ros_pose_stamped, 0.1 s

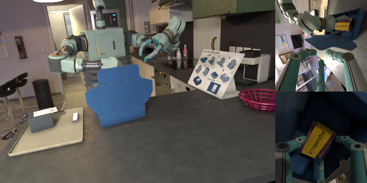R 493 -119 53, 0 0 -100, -99 10 0, 88, tips 0 -52 147, 45 26 147, -45 26 147. L 595 16 321, -7 -81 -58, -44 55 -71, 29, tips 0 23 147, 20 -11 146, -19 -11 146. Base. Camera 1443 -477 451, -85 43 -30, 48 87 -9
right_pose: {position: {x: 0.4927, y: -0.1195, z: 0.0527}, orientation: {x: -0.670, y: 0.742, z: 0.000, w: 0.000}}
right_gripper: {position: 0.0881}
right_thumb: {thumb_x: 0.0000, thumb_y: -0.0524, thumb_z: 0.1468}
right_index: {index_x: 0.0452, index_y: 0.0261, index_z: 0.1469}
right_middle: {middle_x: -0.0448, middle_y: 0.0257, middle_z: 0.1466}
left_pose: {position: {x: 0.5952, y: 0.0162, z: 0.3214}, orientation: {x: 0.185, y: -0.870, z: 0.437, w: 0.134}}
left_gripper: {position: 0.0290}
left_thumb: {thumb_x: 0.0000, thumb_y: 0.0227, thumb_z: 0.1465}
left_index: {index_x: 0.0196, index_y: -0.0113, index_z: 0.1465}
left_middle: {middle_x: -0.0193, middle_y: -0.0109, middle_z: 0.1464}
base: {forward: 0.0000, left: 0.0000, turn_left: 0.000}

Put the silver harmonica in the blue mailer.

right_pose: {position: {x: 0.4916, y: -0.1359, z: 0.0994}, orientation: {x: -0.657, y: 0.754, z: 0.001, w: 0.000}}
right_gripper: {position: 0.0883}
right_thumb: {thumb_x: 0.0000, thumb_y: -0.0525, thumb_z: 0.1470}
right_index: {index_x: 0.0453, index_y: 0.0269, index_z: 0.1471}
right_middle: {middle_x: -0.0452, middle_y: 0.0258, middle_z: 0.1466}
left_pose: {position: {x: 0.5950, y: 0.0162, z: 0.3215}, orientation: {x: 0.185, y: -0.870, z: 0.437, w: 0.134}}
left_gripper: {position: 0.0297}
left_thumb: {thumb_x: 0.0000, thumb_y: 0.0226, thumb_z: 0.1466}
left_index: {index_x: 0.0202, index_y: -0.0118, index_z: 0.1465}
left_middle: {middle_x: -0.0197, middle_y: -0.0109, middle_z: 0.1465}
base: {forward: 0.0001, left: 0.0000, turn_left: 0.000}
